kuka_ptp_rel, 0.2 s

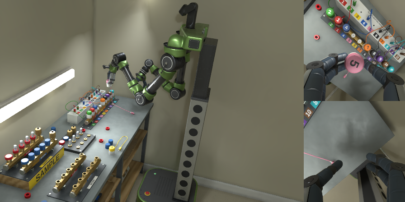R joints 21 -8 132 39 -105 125, 401 -275 173, 0 -1 -100, -64 -77 0, 50, tips 0 -34 146, 12 33 146, -12 33 146. L joints -26 26 109 11 -90 153, 589 -32 298, 21 6 -98, 59 -80 8, 28, tips 0 24 145, 12 -22 145, -12 -21 145. Torso joints 673. Base. Camera -161 1931 1119, 18 -89 -41, -96 -24 10

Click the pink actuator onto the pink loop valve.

L: PTP_REL {A1 0.48, A2 0.16, A3 -7.69, A4 -5.02, A5 6.09, A6 0.93}
L: GRIP(13.3)
